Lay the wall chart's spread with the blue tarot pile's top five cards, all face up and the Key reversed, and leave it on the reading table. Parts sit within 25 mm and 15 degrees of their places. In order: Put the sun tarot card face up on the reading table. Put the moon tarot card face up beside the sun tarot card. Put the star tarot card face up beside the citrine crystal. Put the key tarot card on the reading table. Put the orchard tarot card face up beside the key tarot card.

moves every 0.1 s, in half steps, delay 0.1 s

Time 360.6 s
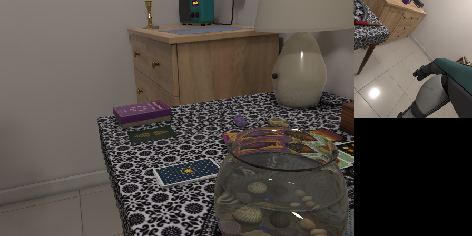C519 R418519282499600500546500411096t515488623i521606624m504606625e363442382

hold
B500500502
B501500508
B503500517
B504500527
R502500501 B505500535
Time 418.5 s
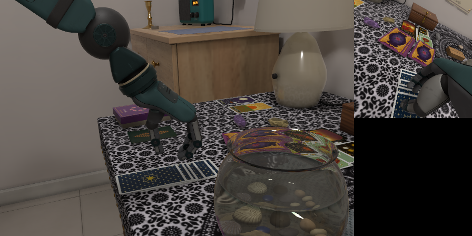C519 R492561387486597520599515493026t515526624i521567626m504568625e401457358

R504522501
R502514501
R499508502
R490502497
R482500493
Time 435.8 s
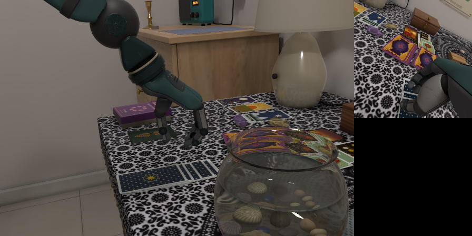C519 R492556389487597520599515493026t515526625i521567625m504567625e399452360

B484500500
hold
hold
hold
hold
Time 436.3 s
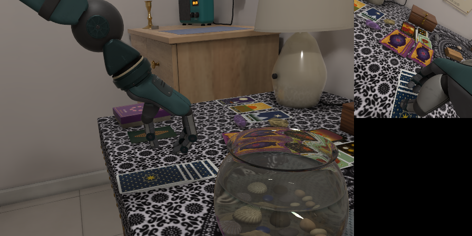C519 R489556386486597520599515493026t515526625i521567625m504567625e396452357

R509510505
R518524507
R519532506
R516534506
R509530505
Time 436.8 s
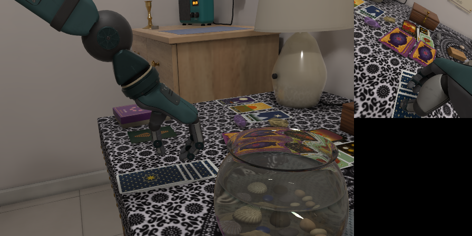C519 R493562388486597520599515494026t515526625i521567625m504567625e401457358

R504522501
R500512500
R498506499
R490504497
R481502494
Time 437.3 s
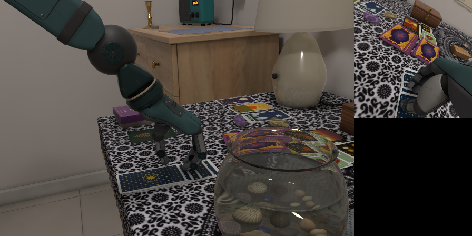C519 R493566388486597520599515494026t515526625i521567625m504567625e402458358

R481500494
R485500496
R487500497
R487500497
R487500497
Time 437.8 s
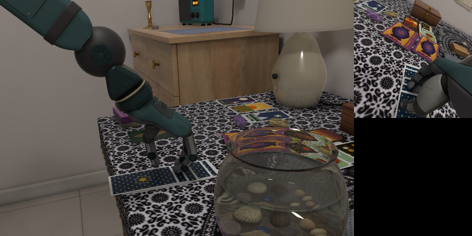C519 R489565387487597520599515493026t515526625i521567625m504567625e400456358

R487500497
R487500497
R488500498
R500496500
R510494503
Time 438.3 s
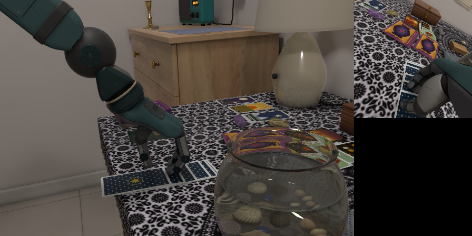C519 R486565386487597520599515493026t515526625i521567625m504567625e398454357

R516490506
R515484504
R507478501
R494474498
R483476496
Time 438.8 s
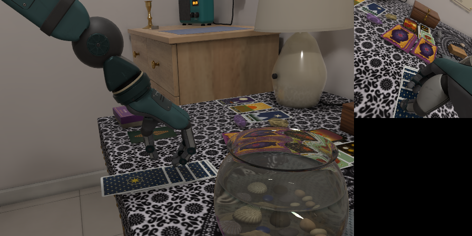C519 R488560387487597520599515494026t515526625i521567625m504567625e397453357

R477482493
R484490494
hold
hold
hold
R477496491499494489500
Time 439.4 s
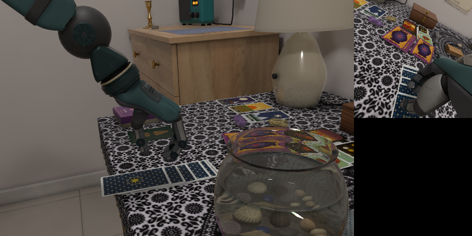C519 R485558385487597520599515493026t515526625i521567625m504567625e394451356

R451494480496486473500
R432494472495482459500
R424500470493482450500
R427506472494484445500
R434512476494486442500
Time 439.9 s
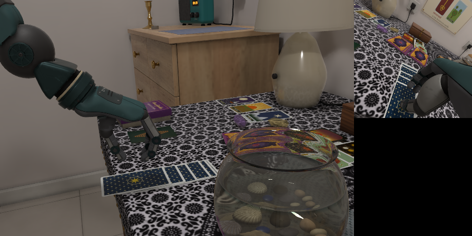C519 R471557379517597516598482507026t515526625i521567625m504567625e382442353

R445520482495490441500
R453526487498492441500
R464532490499496442500
R475538492502498444500
R491544498503498453500
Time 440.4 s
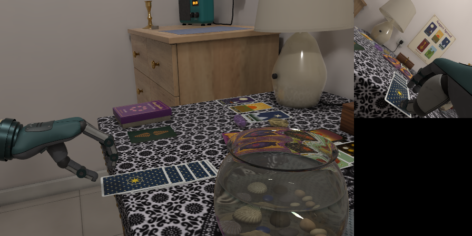C519 R460562375564575516574434515026t515526625i521567625m504567625e400456357

R506542502505500463500
R516528506502500479500
R520512507t500506500i500496500m500496500
R519502506501500498500
R515500504t500506500i500496500m500496500
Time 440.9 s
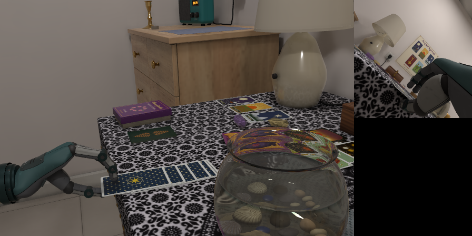C519 R463568376579559518557419514022t515528625i521566625m504565625e412471360

Rt500505500i500496500m500496500
Rt500505500i500496500m500496500
Rt500505500i500496500m500496500
Rt500505500i500495500m500496500
Rt500505500i500495500m500496500
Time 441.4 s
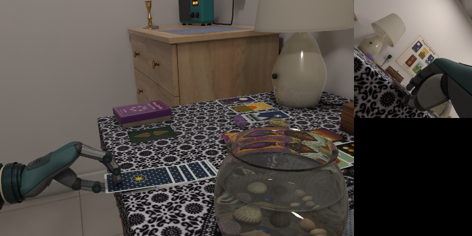C519 R464568376579559519557419513008t515536625i521560625m504559625e412471360

Rt500505500i500495500m500496500
Rt500505500i500495500m500495500
R500496500t500503499i500499499m501500500
R502484501t500507497i500497498m501499499
R504468501t501511496i500495497m500498498
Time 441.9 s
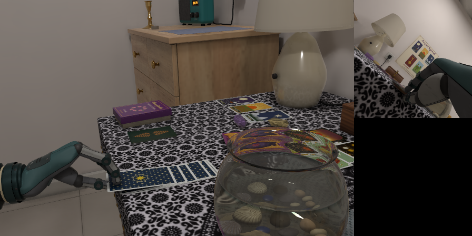C519 R464567376579559519557419513002t515539625i521556626m504556626e411470360

R507452501t501511496i499493498m500496498
R513442503i499493498
R517434504
R516434506
R512438505
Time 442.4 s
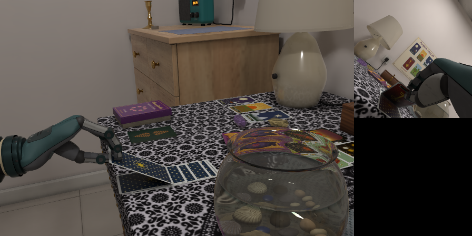C519 R468553377579559519557419513000t516543624i521554625m504555625e399455357

R509448502
R504460501
R503474500
R500488500
hold
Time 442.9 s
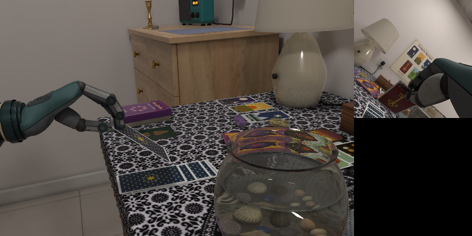C519 R469542377579559519557419513000t516543623i521554625m504555625e391448355

hold
R504478508501498517500
R506456521502496535500
R506450539500494552500
R508456559498492564500
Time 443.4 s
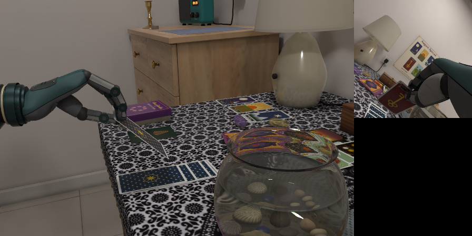C519 R470537380567571520570430514000t516543623i521554625m504555625e375438352

R511464577492490572500
R509472589489490575500
R510480597485490576500t500506498
R510488603481492575500
R512496604478492573500
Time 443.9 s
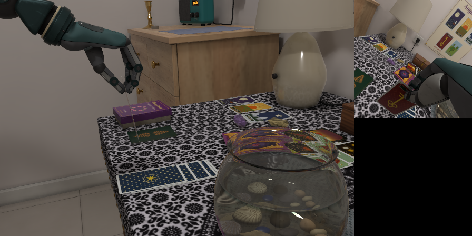C519 R471530402507599515596489524000t515543624i521554625m504555625e372438357

R510502606475494570500
R508504596474496562500
R506506583476496550500
R504510569479498540500
R504516554481500531500
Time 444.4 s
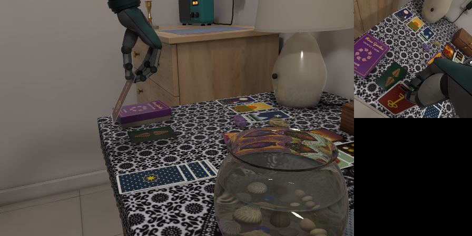C519 R471530426453588492585548524000t515543624i521554625m504555625e398463377

R502516535488498521500
hold
R500498503499500502500
hold
hold
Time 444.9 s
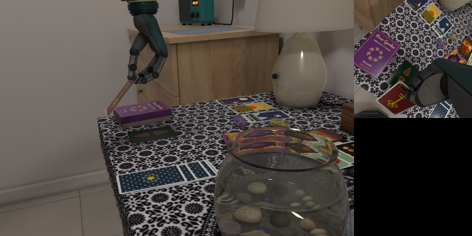C519 R471532432442580485578560520000t515543624i521554625m504555625e404475383

hold
B502500500
B510500500
B523500500
B536500499
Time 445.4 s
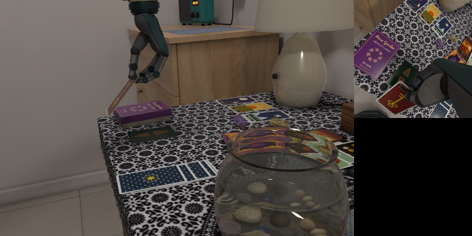C519 R473532434442580485578560520000t515543624i521554625m504555625e407475386

B546500499
B554500499
B560500500
B563500499
B565500499
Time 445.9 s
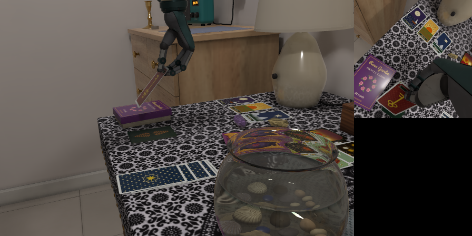C519 R491532455442580485578560520000t515543624i521554625m504555625e427475408

B563500499
B558500499
R498500499 B551500499
B541500500
B530500500
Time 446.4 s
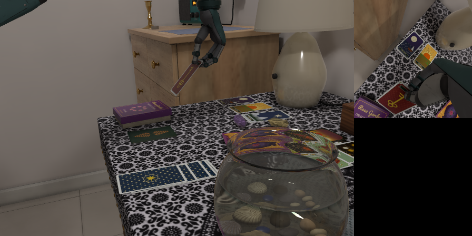C519 R512533477442580485578560519000t515543624i521554625m504555625e447475430

B517500500
hold
hold
hold
hold
